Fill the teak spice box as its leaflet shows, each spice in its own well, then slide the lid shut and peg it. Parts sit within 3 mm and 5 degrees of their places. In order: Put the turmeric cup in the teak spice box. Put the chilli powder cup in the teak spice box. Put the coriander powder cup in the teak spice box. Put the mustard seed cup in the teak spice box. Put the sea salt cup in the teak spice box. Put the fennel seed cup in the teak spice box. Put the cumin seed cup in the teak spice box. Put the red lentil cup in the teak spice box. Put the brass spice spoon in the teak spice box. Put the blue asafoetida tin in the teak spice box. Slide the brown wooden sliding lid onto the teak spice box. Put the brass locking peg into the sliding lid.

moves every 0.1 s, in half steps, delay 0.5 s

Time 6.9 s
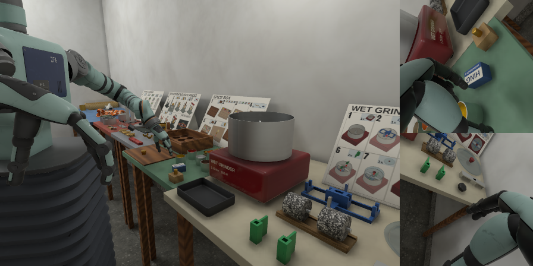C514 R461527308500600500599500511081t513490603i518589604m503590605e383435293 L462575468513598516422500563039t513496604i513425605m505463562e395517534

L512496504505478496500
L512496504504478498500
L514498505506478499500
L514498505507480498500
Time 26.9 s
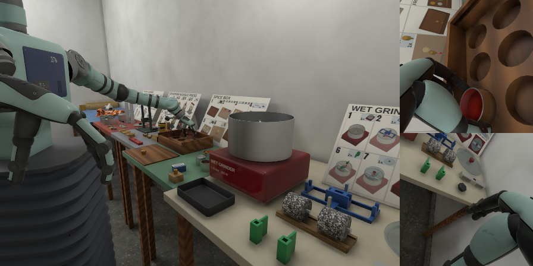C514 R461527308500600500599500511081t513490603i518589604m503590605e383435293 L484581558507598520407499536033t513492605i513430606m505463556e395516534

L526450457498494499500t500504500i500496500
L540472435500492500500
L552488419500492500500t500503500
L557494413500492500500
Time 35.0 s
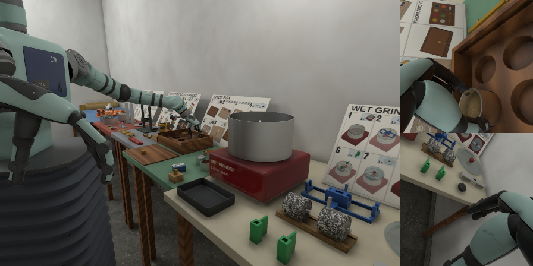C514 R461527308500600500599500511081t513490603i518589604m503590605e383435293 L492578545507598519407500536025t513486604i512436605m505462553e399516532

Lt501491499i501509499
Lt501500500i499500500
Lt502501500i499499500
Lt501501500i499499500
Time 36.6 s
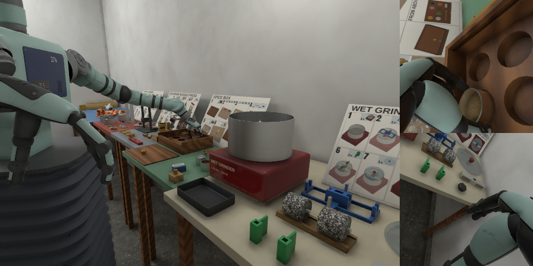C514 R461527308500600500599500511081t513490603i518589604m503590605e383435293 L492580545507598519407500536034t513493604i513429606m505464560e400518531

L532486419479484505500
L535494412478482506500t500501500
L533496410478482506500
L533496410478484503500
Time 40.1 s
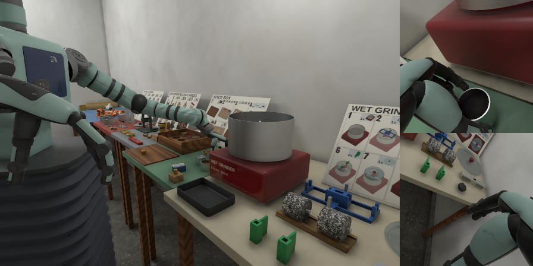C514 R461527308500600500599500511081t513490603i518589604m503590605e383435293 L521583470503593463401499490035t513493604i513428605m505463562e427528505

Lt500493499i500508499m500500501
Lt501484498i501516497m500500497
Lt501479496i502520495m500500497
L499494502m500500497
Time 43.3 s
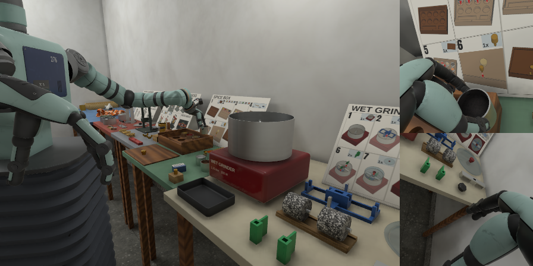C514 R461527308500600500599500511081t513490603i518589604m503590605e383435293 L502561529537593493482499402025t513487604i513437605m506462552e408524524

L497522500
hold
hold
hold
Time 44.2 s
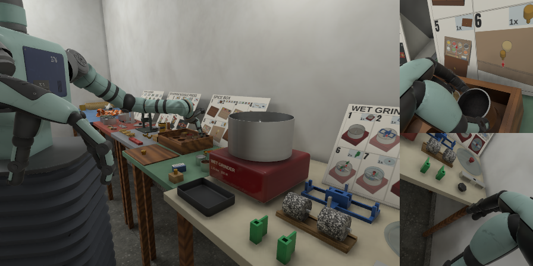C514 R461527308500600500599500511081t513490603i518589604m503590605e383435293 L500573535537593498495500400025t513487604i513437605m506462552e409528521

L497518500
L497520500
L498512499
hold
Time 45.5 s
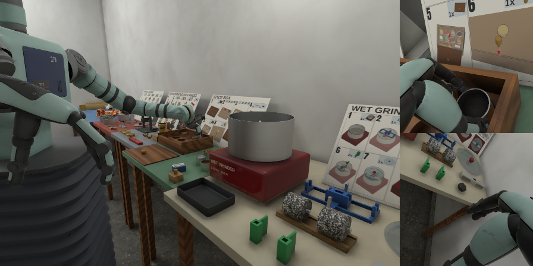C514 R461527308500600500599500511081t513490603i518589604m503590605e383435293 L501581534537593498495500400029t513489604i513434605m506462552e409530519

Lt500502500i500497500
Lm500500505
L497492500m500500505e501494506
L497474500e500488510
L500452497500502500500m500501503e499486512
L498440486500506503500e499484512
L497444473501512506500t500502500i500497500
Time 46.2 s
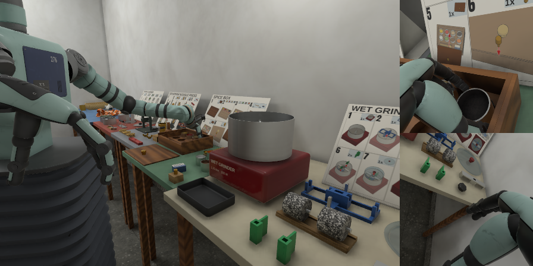C514 R461527308500600500599500511081t513490603i518589604m503590605e383435293 L501581534537593498495500400034t513493604i513429605m506463556e409530519

L499462454501520508500t500504500i500496500
L498482439502528511500
L498494432502532514500
L498496429504534515500
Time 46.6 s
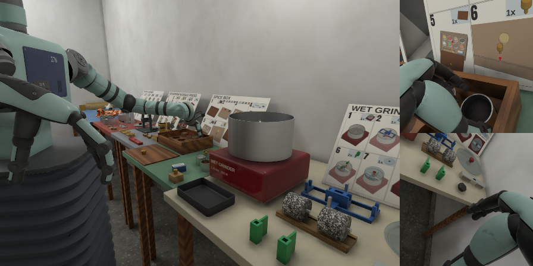C514 R461527308500600500599500511081t513490603i518589604m503590605e383435293 L501575534537593498495500400034t513493604i513429605m506463561e409528521

L498496429505534514500
L496496428503532512500e516498492
L497498426505532514500e519498491
L499496427506534512500e521500485
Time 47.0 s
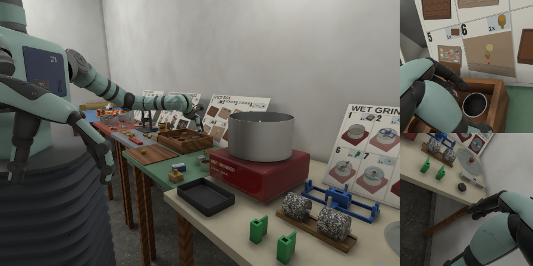C514 R461527308500600500599500511081t513490603i518589604m503590605e383435293 L500568524531595494480500402038t513496604i512426605m506464562e409527521

L497496426506534512500e520502483
L497496426507532510500e523502479
L496498428509532512500e524504478
L496500428509532512500e525504476
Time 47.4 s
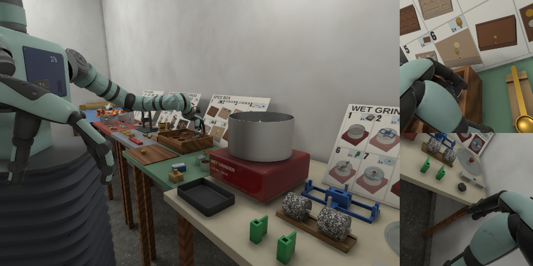C514 R461527308500600500599500511081t513490603i518589604m503590605e383435293 L500567508519598491456500410039t513496604i512425605m506464562e412527520

L496512428507528508500e524508471
L496524430506520505500e519514467
L496528445503512502500
L496526465
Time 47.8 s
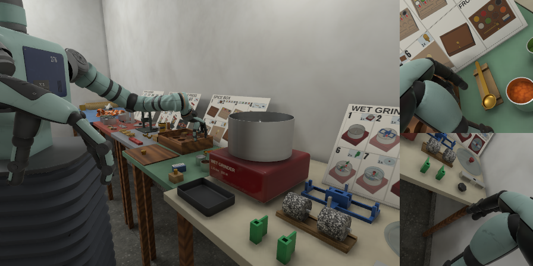C514 R461527308500600500599500511081t513490603i518589604m503590605e383435293 L499567492508600494435500424039t513496604i512425605m506464562e416528516

L496514485
hold
hold
L499498502
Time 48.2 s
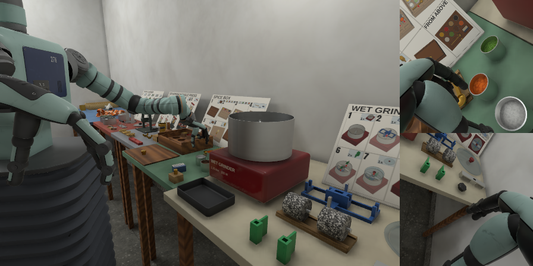C514 R461527308500600500599500511081t513490603i518589604m503590605e383435293 L499571476500600500421500439039t513496604i512425605m506464562e421530509

L499500502
L499516502
L500530503t500496500i500503500
L500532503t500495500i500504500
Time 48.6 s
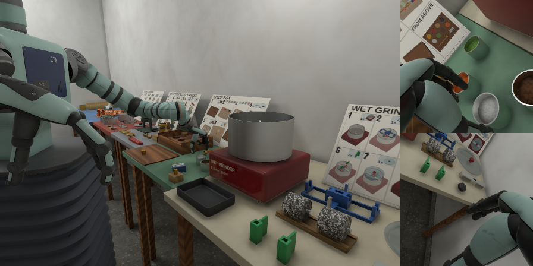C514 R461527308500600500599500511081t513490603i518589604m503590605e383435293 L499575471500600500419500441039t513496604i512425605m506464562e422532506

L499528502t501489500i501511500m500500498
L497514500t500498500i500503500m500499500
Li500499500m500500501
hold
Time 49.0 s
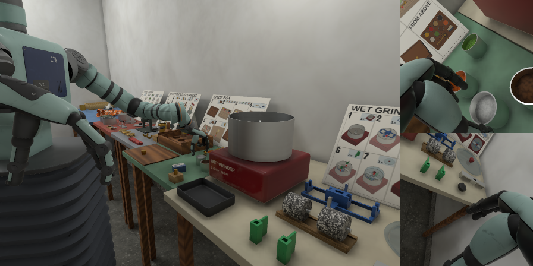C514 R461527308500600500599500511081t513490603i518589604m503590605e383435293 L499577471500600500419500441039t513496604i512425605m506464562e422532506

Lt500498500i500504500
Lt500495500
Li500505500
Lt500495500i500504500
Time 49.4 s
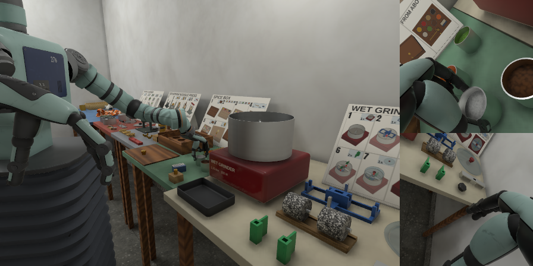C514 R461527308500600500599500511081t513490603i518589604m503590605e383435293 L499583471500600500419500441029t513490604i513432605m506463562e421534505

Lt500494499i500507499m500500499
Lt501486498i502514498m500500497
L499494502t501480496i502520495
L499472502m500500497
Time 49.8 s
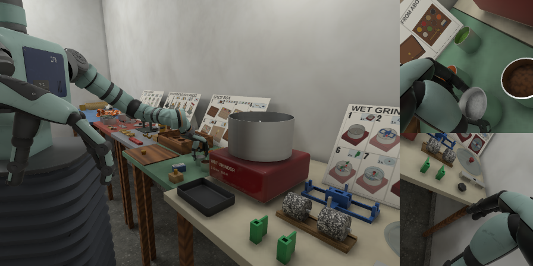C514 R461527308500600500599500511081t513490603i518589604m503590605e383435293 L499582471500600500419500441027t513489604i513434605m506464563e421534505

L499446502t502479496i502521495m500500497
L498424503e511478513
L493414510t502478495m500500497e511474515
L485426534500494500500e497478528
L476450559499490502500
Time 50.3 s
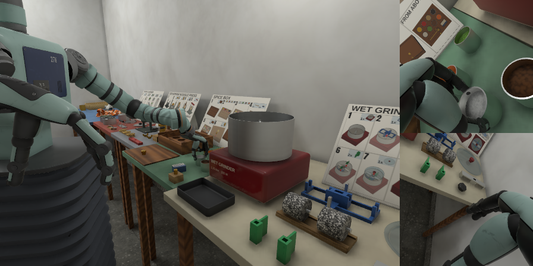C514 R461527308500600500599500511081t513490603i518589604m503590605e383435293 L499582471500600500419500441024t513487604i513436605m506464560e421534505

L466474584500486503500m500500498
L459490599502484501500
L459496604500482500500t501480496m500500498
L459498604500482500500
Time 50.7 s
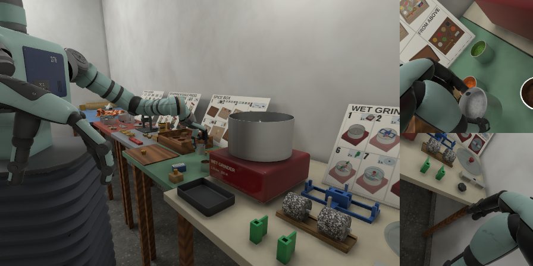C514 R461527308500600500599500511081t513490603i518589604m503590605e383435293 L498565473501600500420500440024t513487604i512437605m506464557e422529510

L457498602502482501500i502519495m500499499
L457498602502482501500t501481496i502519496m500499499e444466546
L458496601500484500500i502518496m500499499
L458496601500484500500t502482496
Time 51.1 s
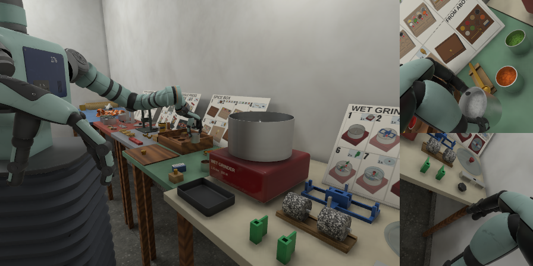C514 R461527308500600500599500511081t513490603i518589604m503590605e383435293 L491561492500600500427500432024t513486604i512436605m506464554e411525521

L457498602502482501500
L457498602502482501500
L458496601500482500500
L458496601501484498500
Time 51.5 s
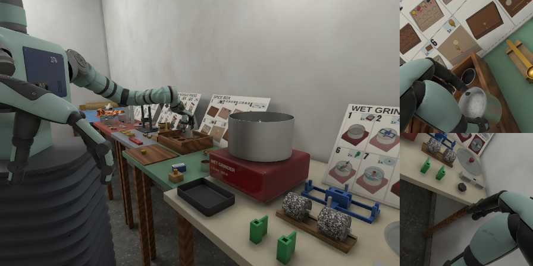C514 R461527308500600500599500511081t513490603i518589604m503590605e383435293 L483561512500600500435500424024t512487604i512436605m506463553e401521529

L461500598503484500500
L463506592502484501500
L470526568500488500500
L481544543501492498500t500482497
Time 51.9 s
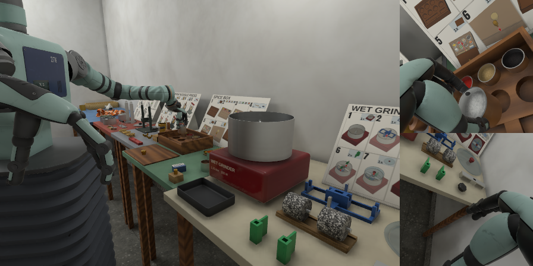C514 R461527308500600500599500511081t513490603i518589604m503590605e383435293 L474561534500600499446499416025t513487604i512436605m506462553e389513536

L490548520
L496540505
L498522499502500501500
L498506496
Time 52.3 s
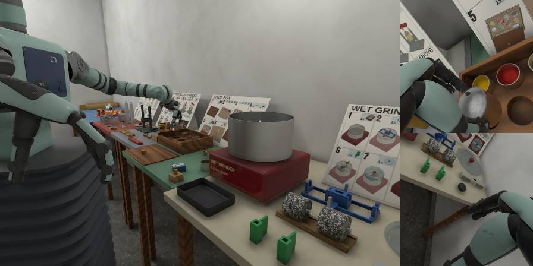C514 R461527308500600500599500511081t513490603i518589604m503590605e384435293 L465562556500600499456499410025t513487604i512436605m506462553e381507539

Lt502481496i503519496
hold
hold
hold
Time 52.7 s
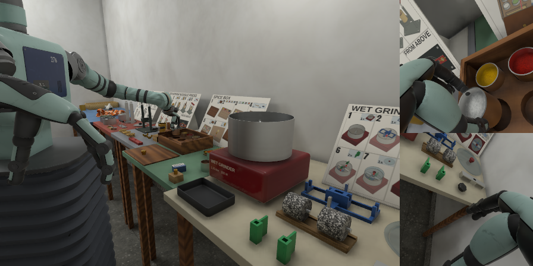C514 R461527308500600500599500511081t513490603i518589604m503590605e384435293 L463572562500600500460500408025t512487604i512436605m506462553e380512538

L498494499t502480496i502520495
L500494497
hold
hold
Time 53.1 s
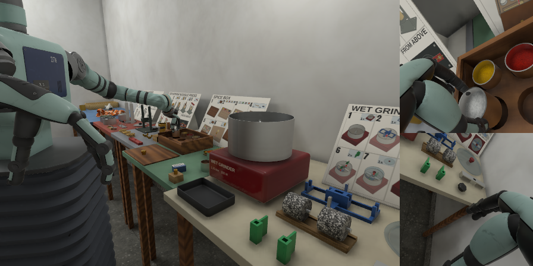C514 R461527308500600500599500511081t513490603i518589604m503590605e384435293 L463574562500600500460500409025t512487604i513436605m506462553e380513538

hold
L497504500
L497514500
L498516499
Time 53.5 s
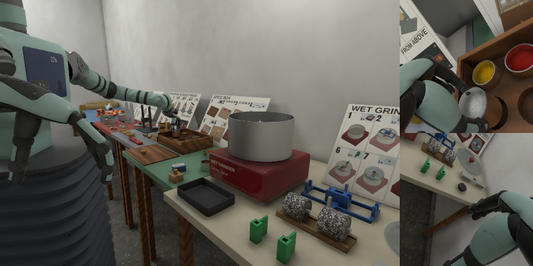C514 R461527308500600500599500511081t513490603i518589604m503590605e384435293 L463573562500600500460500409025t512487604i513436605m506462553e380512538

L498516499
L498518499
L498518499
L498510499
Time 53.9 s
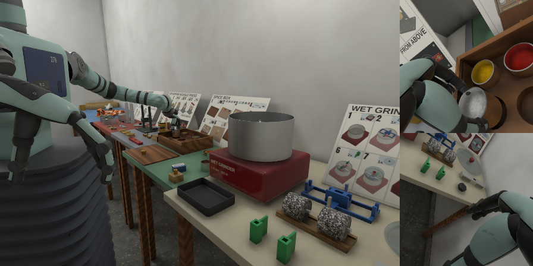C514 R461527308500600500599500511081t513490603i518589604m503590605e383435293 L463575562500600500460500409025t512487604i513436605m506462553e380513538

hold
hold
Lt502485497i501515497
Lt501495499i501505499
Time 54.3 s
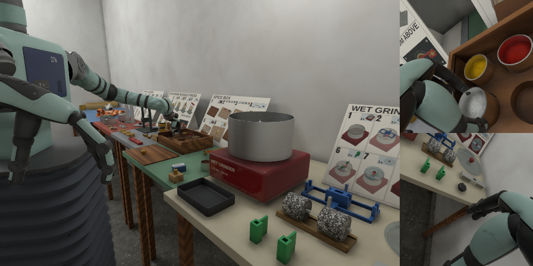C514 R461527308500600500599500511081t513490603i518589604m503590605e384435293 L463579562499600500460500409025t512487604i513436605m506462553e381516537

Lt500501500i500499500
Li500499500
L498498499t500501500i500498500
Lt500502500i500498500
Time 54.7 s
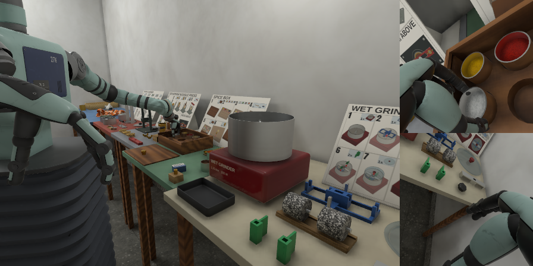C514 R461527308500600500599500511081t513490603i518589604m503590605e384435293 L463580562500600500460500409025t512487604i513436605m506462553e381517536

Lt500505500i500495500m500500501
Lm500501505
Lt500502500m500502506
Lt501500500m500501506
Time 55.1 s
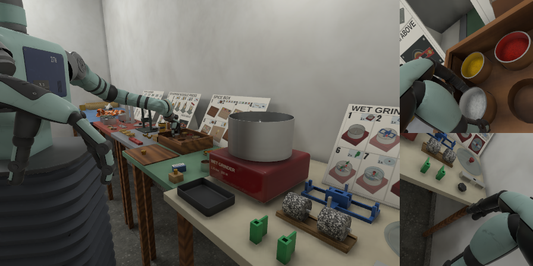C514 R461527308500600500599500511081t513490603i518589604m503590605e384435293 L463580562500600500460500409028t512489604i513434605m506462553e381517536

L497492500m500500505
L497474500
L500454497
L508444486498502499500m500500501
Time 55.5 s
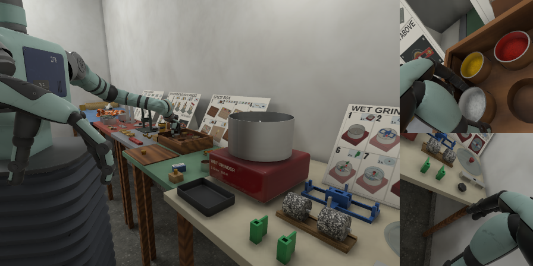C514 R461527308500600500599500511081t513490603i518589604m503590605e384435293 L463581562500600500460500409034t512493604i513430605m506463556e381517536

L522442474498502496500t500502500i500497500
L539460454498504493500t500504500i500496500
L553480435496506492500
L562492426494508491500i500498500e543524485
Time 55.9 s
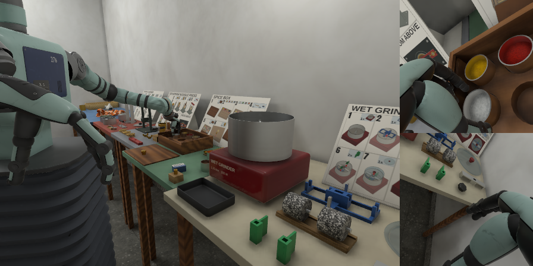C514 R461527308500600500599500511081t513490603i518589604m503590605e384435293 L463577562500600500460500409033t513492604i513429605m506464561e381516537

L563496425495508489500e547526480
L564496423495508489500
L562496422494508488500
L561498423493508490500
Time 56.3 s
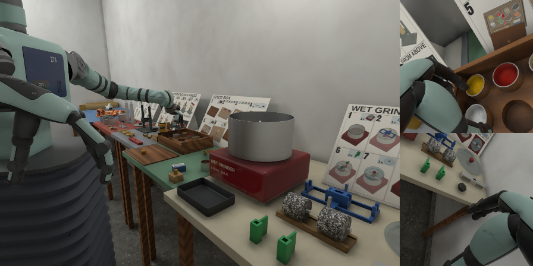C514 R461526308500600500599500511081t513490603i518589604m503590605e383435293 L470568554503600498457500410037t513495604i513426605m506464562e383513537

L563498425494508491500
L563496425494508488500
L563496425494508488500
L563498425493508490500
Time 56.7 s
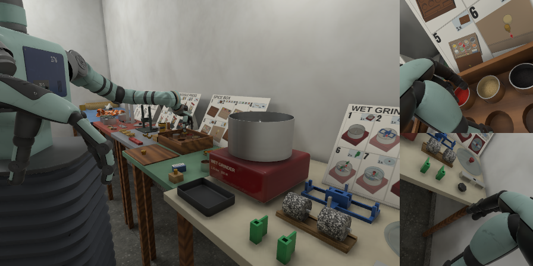C514 R461527308500600500599500511081t513490603i518589604m503590605e383435293 L485567537511599494452500412039t513496604i513425605m506464562e393519533

L563498425493508490500
L563496425493508490500e555504456
L563496425494508491500e554500453
L563498425495508489500e552500449
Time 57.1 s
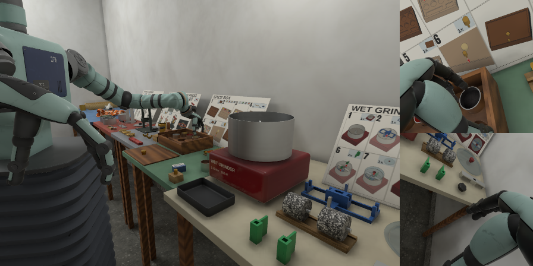C514 R461527308500600500599500511081t513490603i518589604m503590605e383435293 L499567520518598489447500415039t513496604i513425605m506464562e405525525

L563502425493506490500
L558512431494506491500
L551526438496506492500
L535528456
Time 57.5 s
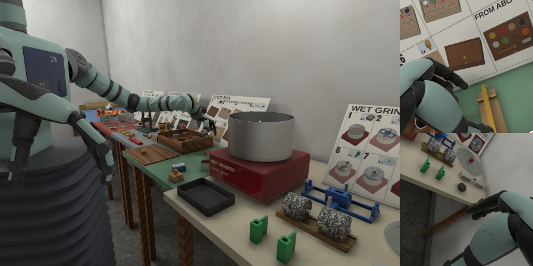C514 R461527308500600500599500511081t513490603i518589604m503590605e383435293 L514568503523596483442499419039t513496604i513425605m506464562e417528515

L521524475
L507514490
hold
hold
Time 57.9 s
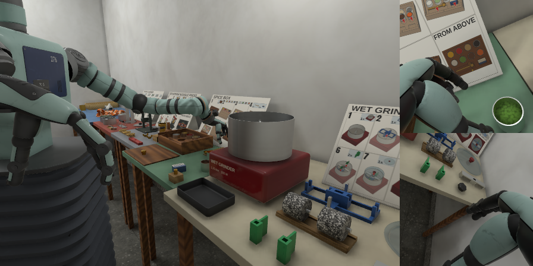C514 R461527308500600500599500511081t513490603i518589604m503590605e383435293 L528570487528593477438500422039t513496604i513425605m506464562e428528503

hold
hold
hold
L498498503
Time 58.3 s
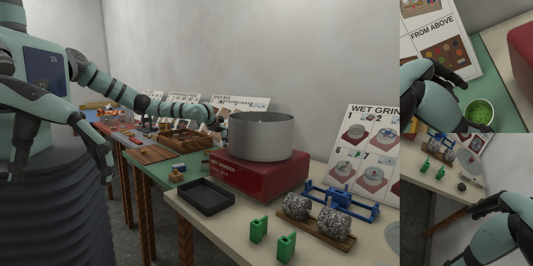C514 R461527308500600500599500511081t513490603i518589604m503590605e383435293 L533575481529593477437500422039t513496604i513425605m506464562e433527495

hold
L498498503
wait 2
L499514502
L499530502t500497500i500503500
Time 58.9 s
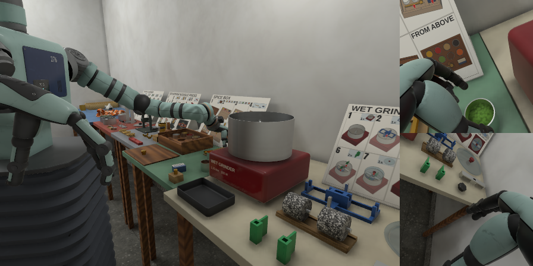C514 R461527308500600500599500511081t513490603i518589604m503590605e383435293 L533575482529593477437500422039t513496604i513425605m506464562e433528495

L499532502
L497526500t500490500i500509500m500500499
L497512500t500499500i500501500m500499500
Lt501491500i501509500m500500499
Lt500502500i500498500m500500501
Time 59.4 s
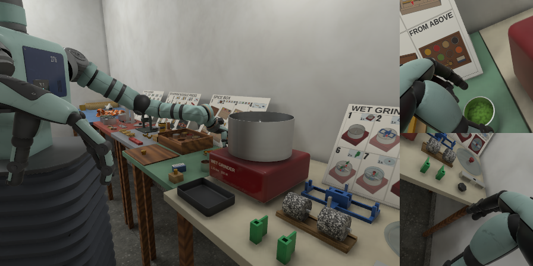C514 R461527308500600500599500511081t513490603i518589604m503590605e383435293 L533578482529593477437500422039t513496604i513425605m506464562e433528495

Lt500499500i500502500
Lt500498500i500504500
Lt500489499i501513498m500500498
Lt501481497i502519496m500500497
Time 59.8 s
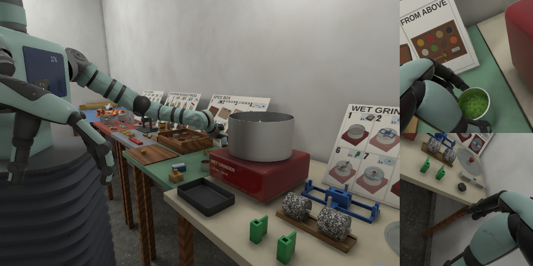C514 R461527308500600500599500511081t513490603i518589604m503590605e383435293 L533583482529593477437500422030t513490604i513432605m506463562e434529492

L499494502t501479496i502520495
L499474502t502478495i502520495m500500497
L496450502t501485498i501514498
L496426502t501491499i501509499m500500497e501484526
L494414505t501490499i501510499e500478530
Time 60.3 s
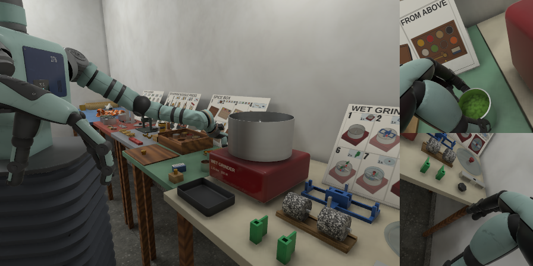C514 R461527308500600500599500511081t513490603i518589604m503590605e383435293 L533582482529593477437500422026t513488605i513435605m506464562e434529492

L478426523500498500500t501487498i501513498m500500497
L462446542499496502500t501485497i501515497
L445470561499494502500t501483497i501517496m500500498
L433488575500494500500t501481496i502519495m500499498
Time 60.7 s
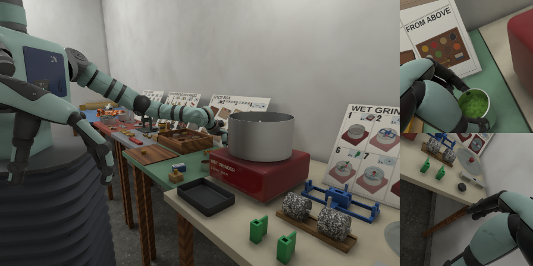C514 R461527308500600500599500511081t513490603i518589604m503590605e383435293 L533575482529593477437500422025t513487604i513436605m506464558e433527496

L426496580500494500500t501479496i502521495
L426498580499494502500i503520495e431498564
L426498580499492502500e431490561
L428498581500492500500e427488556
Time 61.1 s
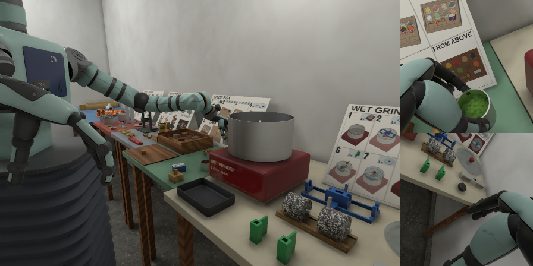C514 R461527308500600500599500511081t513490603i518589604m503590605e383435293 L529562487529593477438500421025t513487604i513436605m506464555e430526503

L428500578500494500500e426486550
L428498578500494500500e426480547
L428498578499492502500
L428498578499492502500
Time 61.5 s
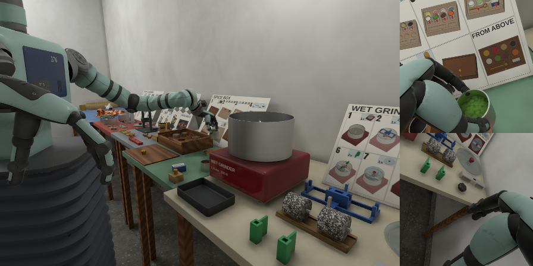C514 R461527308500600500599500511081t513490603i518589604m503590605e383435293 L511561505531593478443500418025t513487604i513437605m506463553e411527520

L428498578500494500500
L429498577502494501500
L430500575502492501500
L438508568500494500500
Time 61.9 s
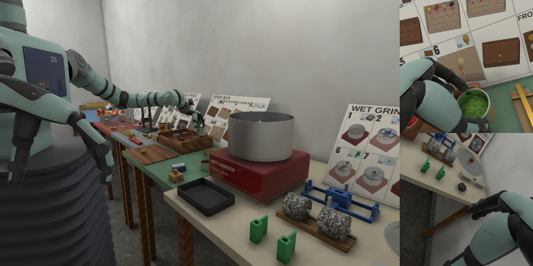C514 R461527308500600500599500511081t513490603i518589604m503590605e383435293 L498561521532593480447500415025t512487604i514436605m506463553e398524528

L453528550500496500500
L470546530502496501500t503479495
L486548512t503482496i501517496
L496540502t502489498i500511498
